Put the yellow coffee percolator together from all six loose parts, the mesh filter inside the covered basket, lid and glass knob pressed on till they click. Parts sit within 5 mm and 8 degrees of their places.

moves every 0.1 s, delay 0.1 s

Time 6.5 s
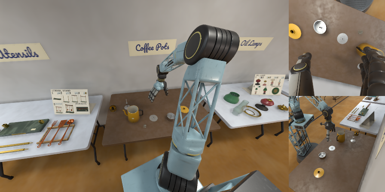C540 R536653431500600501409500460153t500408676i530590678m500590678r470590678e552522334

hold
Ri500503499r500503499
Ri500513494r500513494
Ri500520490r500520490
Ri500528483r500528483
Ri500521485r500521485
Ri500511491r500511491
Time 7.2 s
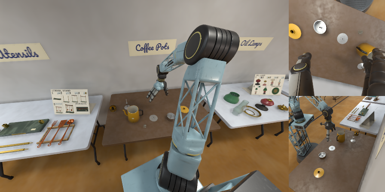C540 R536653431500600501409500460153t500407676i530616665m500590678r470616665e552522334

Ri500505496r500505496
Ri500503497r500503497
Ri500507494r500507494
R501502500t500504500m500497500
R504505499t500507500m500493500
R507509498500501500500t500510500m500490500
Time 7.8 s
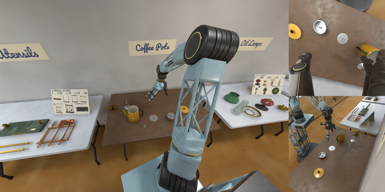C540 R537653431500600501409500460153t500410676i530623658m500588678r470623658e552522334

R510512497500502500500t500510499m500490499
R513516497500504500500t500510499m500490499
R516520496500505501500t500508500m500490500
R518522496500506501500t500506500m500490500
R519524495500507501500t500506500m500489500
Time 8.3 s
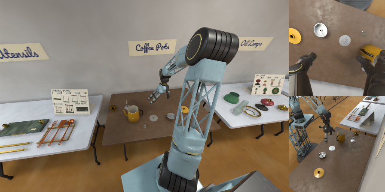C540 R543662430499600500406499466124t500424676i530625657m500571678r470625657e555524336

R519525495500508501500t500507500m500489500
R520525495500508501500t500508500m500489500
R520524496500508500500t500508499m500489500
R519525495500509500500t500508500m500489500
R518525495500509501500t500508500m500488500
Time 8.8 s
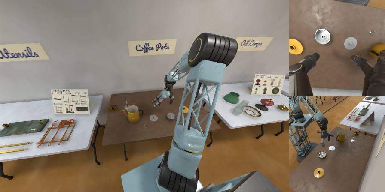C540 R554675427498600500402498480097t500434676i530625657m500554678r470625657e559528341

R519525495500510501500t500509500m500488500
R520525496500510501500t500510500m500488500
R519525495500510501500t500510500m500489500
R519525495500509501500t500509500m500489500
R518525495500509501500t500509500m500488500
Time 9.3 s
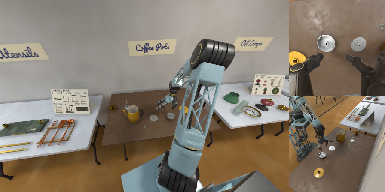C540 R564689425496600500400496498068t500446676i530625657m500537678r470625657e565533347

R517525496501509500500t500510500m500488500
R517524496501509500500t500511500m500490500
R514520496500509501500t500512500m500495500
R512516497500508501500t500512500m500497500
R508513498500507500500t500512500m500498500
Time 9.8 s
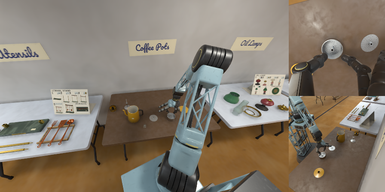C540 R573701423494600501401494515039t500461676i530625657m500523678r470625657e571539352

R505510499500507500500t500513500
R503508499500507501500t500503499i500499500m500494499r500499500
R504507499500506501500t500510496i500497503m500482493r500497503
R502506499500504500500t500503500i500500499m500501500r500500499
R500504500t500502500i500501499m500501500r500501499
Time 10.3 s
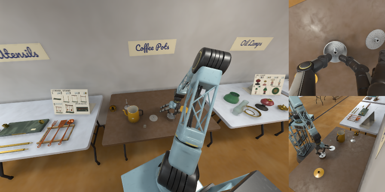C540 R575706422493600502404493527014t500474674i530624658m500512675r470624658e573542355

R499503500t500507498i500497502m500495498r500497502
R500502500t500501501i500503497m500505502r500503497
R500502500i500503497r500503497
Ri500506494m500509503r500506494
R500501500i500503497r500503497
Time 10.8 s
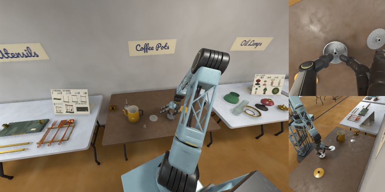C540 R575708422493600502404493527019t500477676i530619662m500519678r470619662e573543356

hold
Ri500506495r500506495
hold
Ri500508493r500508493
R500504500i500503497r500503497
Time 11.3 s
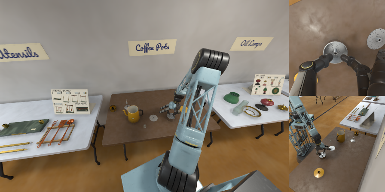C540 R575708423493600502404493527022t500476676i530623659m500521678r470623659e573543356

R501510500
R501515500
R501517500
R501514500
R500511500
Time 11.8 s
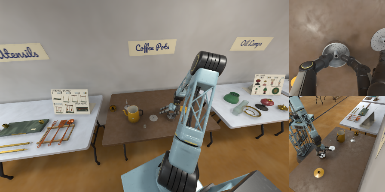C540 R576714423493600502404493528022t500476676i530624657m500521678r470624657e574547360

R500506500
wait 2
Rt500501500
Rt500504500m500496500
Rt500505500m500495500
Rt500505500m500495500
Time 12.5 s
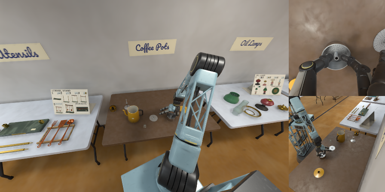C540 R576716423493600502404493527021t500477676i530624657m500521678r470624657e574549361

Rt500505500m500495500
Rt500505500m500495500
Rt500502499m500497499
Rt500504498i500497503m500493497r500497503
Rt500507497i500493506m500489495r500493506
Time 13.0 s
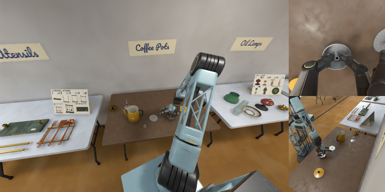C540 R576716423493600502404493527012t500482676i530624657m500516679r470624657e574549361

R499495500i500493506m500488495r500493506
R498487500t500508497i500492506r500492506
R488477504i500492506r500492506
R474471509i500492506r500492506
R462471513i500492505r500492505
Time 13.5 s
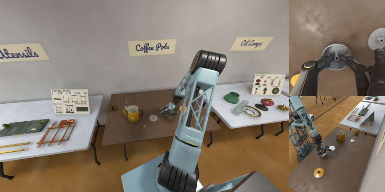C540 R572710424493600502404493528009t500482676i530613666m500515678r470613666e572546359

R455472515500501500500i500492505r500492505
R452475516i500493504r500493504
R451477516500501500500i500492504r500492504
R451479517500501500500
R450480517i500494503r500494503
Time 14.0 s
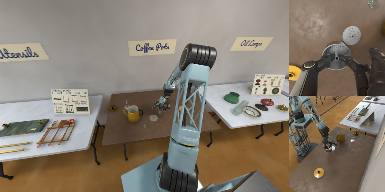C540 R548696432494600502405493529009t500482676i530601673m500515678r470601673e557538356

R449481517499501500500i500494503r500494503
R449481518
R449483518500501501500
R449484517
R449484517500502500500
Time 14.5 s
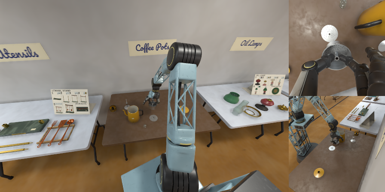C540 R521686441493600502405493531009t500482676i530595676m500515678r470595676e542537357

R448485518
R448486518500501500500
R449487518
R448487518501501500500
R447487518
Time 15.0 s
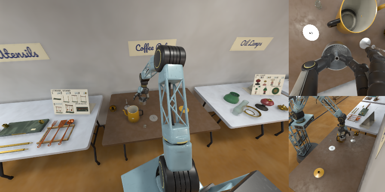C540 R493678450494600502406494533009t500482676i530595677m500515678r470595677e528540361

R447489517500501501500
R448491518500501501500
R448492518501501500500
R447494518501501500500
R450497517
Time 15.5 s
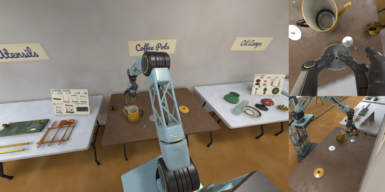C540 R464673459494600502406494535009t500482676i530595677m500515678r470595677e514548366

R456502516
R466506511
R478509507501501500500
R490509504
R497508502
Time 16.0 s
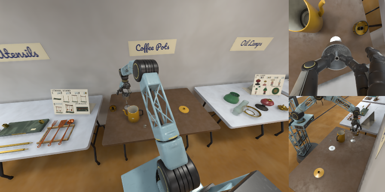C540 R446675466494600502407494536009t500482676i530595677m500515678r470595677e502559371

R500506500
R501504499
R500502499
hold
hold
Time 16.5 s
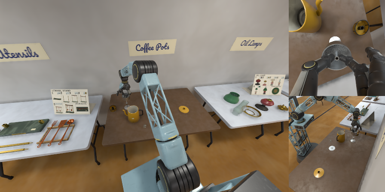C540 R446678466494600503407493536009t500482676i530595677m500515678r470595677e501560372

hold
R500501499
R499502499499500500500
R498503498
R498503498
R499504498
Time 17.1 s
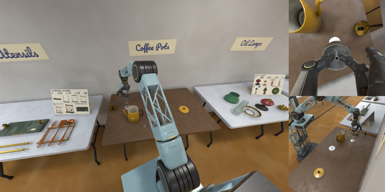C540 R445679465494600502407494536009t500482676i530595677m500515678r470595677e500561373

R500504499
R501506500
R500506500
R500510500
R500515500
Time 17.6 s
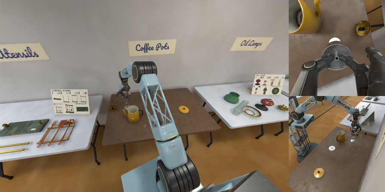C540 R445682465494600502407494536009t500482676i530595677m500515678r470595677e500562373

R501522500
R500525500
R500524500
R500520499
R500514500500500501500
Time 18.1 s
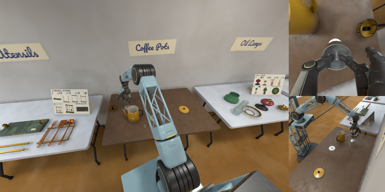C540 R445694465494600502407494536009t500482676i530595677m500515678r470595677e499567376

R500509500
hold
R500502499
hold
hold
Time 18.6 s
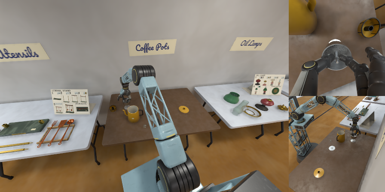C540 R445697465493600502407493536010t500482676i530595677m500515678r470595677e499569378

R500500500t500506498m500492497
Rt500502499m500497499
R500499500t500499500m500501500
R500497500
R500491500t500499500
R500483500t500499500m500501500
R497474499500500499500t500497500m500503500
R492470498501500499500t500493500i500510495m500507500r500510495
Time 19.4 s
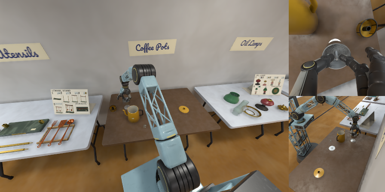C540 R445692465493600502407493536014t500480676i530595677m500517678r470595677e499567377

R479476496501500499500t500494500i500517491m500506500r500517491
R467487494501500499500i500523486r500523486
R455501492501500498500i500518487r500518487
R452510491501500498500
R452517491502500499500i500505496r500505496
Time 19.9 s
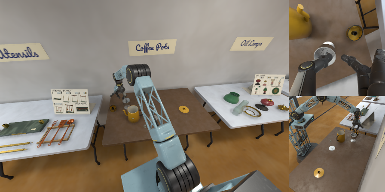C540 R429685462496600503407495536026t500474676i530618663m500523678r470618663e491565372

R455522492502500499500i500509492r500509492
R457527491502500499500i500509492r500509492
R461530492502500499500i500505496r500505496
R471529494502499499500i500503497r500503497
R481526496i500501499r500501499
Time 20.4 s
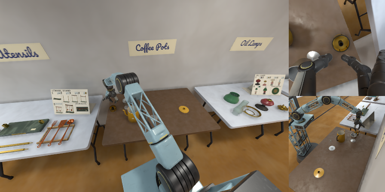C540 R406698457498600506407496536026t500474676i530624658m500524678r470624658e475579372

R490520498501500500500
R495515499501500500500
R498509500501500500500
R500507500501500500500
R501505500
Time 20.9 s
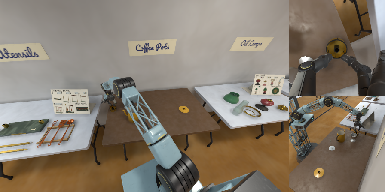C540 R402707457499600507407496536026t500474676i530625657m500524678r470625657e469587372

R500503500
R500501500
hold
hold
hold
R499504499
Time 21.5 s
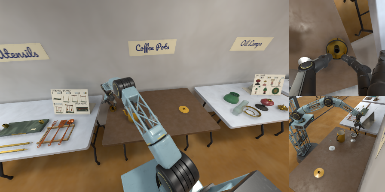C540 R402708456499600508407496536026t500474676i530625657m500524678r470625657e469587372

R498508497
R498511496
R499512497
R499512498
R499510499
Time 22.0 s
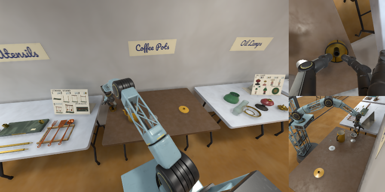C540 R401712455499600508407496536026t500474676i530625657m500524678r470625657e468589372

R500507499
R500505500
R500503500
hold
hold
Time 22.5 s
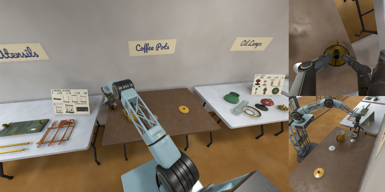C540 R401716455499600508407496536026t500474676i530625657m500523678r470625657e467591373

R500501500t500502500m500499500
R500502500t500505500m500495500
hold
Rt500499500m500495500
Rt500502499i500499501m500496499r500499501
Rt500505498i500496504m500492497r500496504
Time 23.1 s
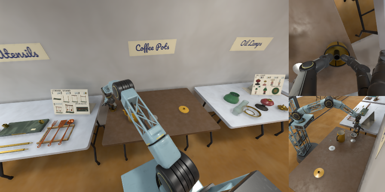C540 R401717455499600508407496536021t500477676i530625657m500521679r470625657e467591373

Rt500508497i500493506m500491496r500493506
R501499500i500491507r500491507
R501492500t500508498i500490507m500491497r500490507
R501483500i500494505r500494505
R502470501500501500500i500498501m500490497r500498501
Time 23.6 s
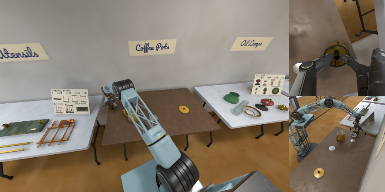C540 R401716455499600508407496536019t500477675i530611668m500520678r470611668e468591372

R506460501500503499500
R512452503500503500500i500499501r500499501
R518452503500503500500i500495503r500495503
R526455506499504500500
R533460507499504499500i500498501r500498501
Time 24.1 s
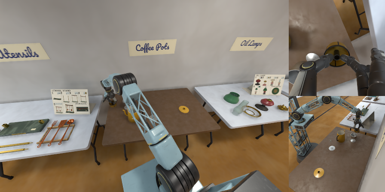C540 R405697456499600508408496538019t500478676i530608670m500520678r470608670e473577369

R539465509499504500500i500498501m500489496r500498501
R544471509499504500500
R548478510500504499500i500497501r500497501
R548485511500504499500
R542492509499503500500i500497501r500497501
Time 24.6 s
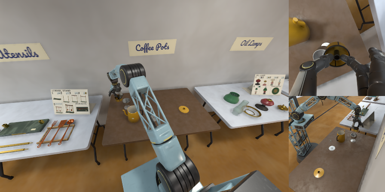C540 R427678461500600508411496546019t500478676i530602673m500520678r470602673e486562367

R535498508499503500500i500495502r500495502
R525503505500503499500
R515505503500503499500i500495502r500496502
R508506502
R503506501
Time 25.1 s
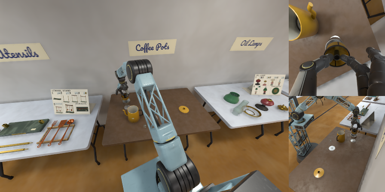C540 R444677464501600508414497551019t500478676i530596676m500520678r470596676e494558368

R500505500
R499503499
hold
hold
R500500500
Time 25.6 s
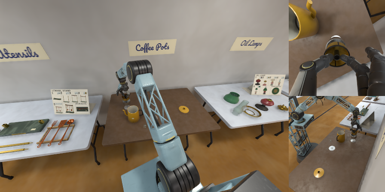C540 R444679464501600508414497551019t500478676i530594676m500520678r470595676e494559368

hold
R500501500
R501506500500500501500
R501511499
R502514500501500501500
R501513500501500501500
R501509500
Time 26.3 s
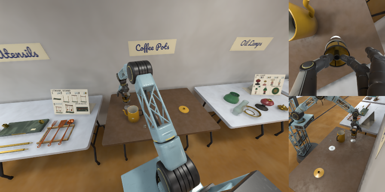C540 R445683464500600508414496551019t500478676i530594676m500520678r470595676e494560369

R501507500
R500505499
R500506499
R500510500
R500514500
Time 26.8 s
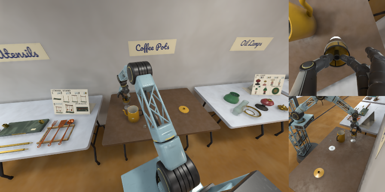C540 R445688464499600508414495551019t500478676i530594676m500520678r470595676e494561370

R500517500
R500517500
R500514500
R500509500
R500504500
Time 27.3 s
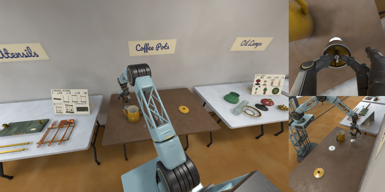C540 R445696464499600508414495551019t500478676i530594676m500520678r470595676e492565373

R500501500
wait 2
Rt500503499m500495498
R500499500t500499500m500499500
Rm500501500
R500498500t500499500
R501498500499500501500t500499500m500501500
R501496500498500502500t500499500
R501495501497500503500t500496500m500504500
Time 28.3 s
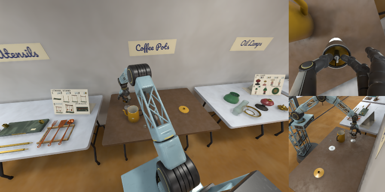C540 R445696464499600508414495551023t500476676i530594676m500522678r470595676e493566373

R500494501497500503500t500496500m500503500
R500494501497500502500t500497500i500514493r500514492
R500494500i500517491r500517491
Ri500517490r500520488
Ri500516489r500516489
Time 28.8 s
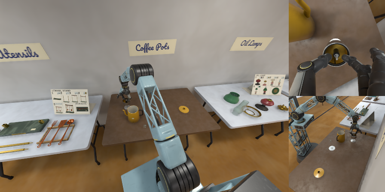C540 R445693465495600503414494551030t500472676i530608670m500525678r470609669e496566375

Ri500513490r500512491
Ri500510492r500507494
R500499500t500502500i500506495m500498500r500504496
Rt500505500m500494500
Rt500505500
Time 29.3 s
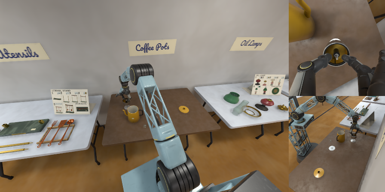C540 R445692465495600503414494551028t500473676i530624657m500524678r470621660e496566375

Rt500505500m500494500
Rt500505500m500494500
Rt500505500m500494500
Rt500505500m500494500
Rt500505500m500494500
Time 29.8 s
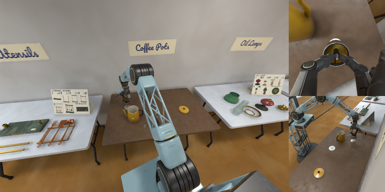C540 R445692465495600503414494551013t500480676i530625657m500516679r470621661e496566375

Rt500505500m500494500
Rt500505500m500497499
Rt500502499i500499501m500495498
Rt500505497i500495504m500489495r500501499
Rt500508496i500493506m500484493r500497503
Rt500509496i500493506m500484493r500494505
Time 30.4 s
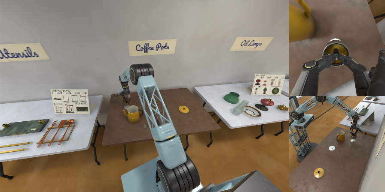C540 R445692465495600503414494551004t500484676i530622659m500511678r470619662e496566374

R500499500t500510496i500492506r500493506
R500493500i500492506r500493505
R500485500i500492506r500494504
R501474499500501501500i500492505r500494504
R502465498500502501500i500492505r500494504
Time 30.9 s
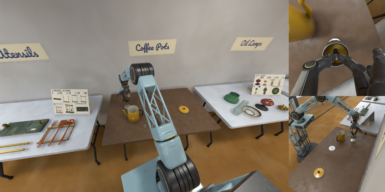C540 R445688464495600503414494551003t500484676i530611668m500510678r470610669e497564374

R504455495500503500500i500493504r500495503
R505450490500503499500i500493504
R508449484500503500500
R513451479499503500500i500495502r500497501
R517454474499503500500
